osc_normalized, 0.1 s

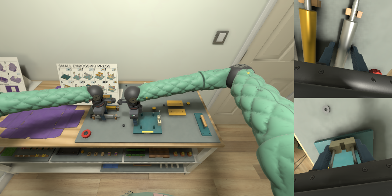R 561 74 66, 0 0 -100, 100 0 0, 58. L 603 288 37, 0 0 -100, -100 0 0, 41. Base. Camera 145 4 664, 71 0 -71, 0 -100 0

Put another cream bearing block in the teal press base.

[0.000, 0.001, -0.008, 0.000, 0.000, 0.000, 0.23, 0.001, 0.000, -0.002, 0.000, 0.000, 0.000, 0.26, 0.000, 0.000, 0.000]
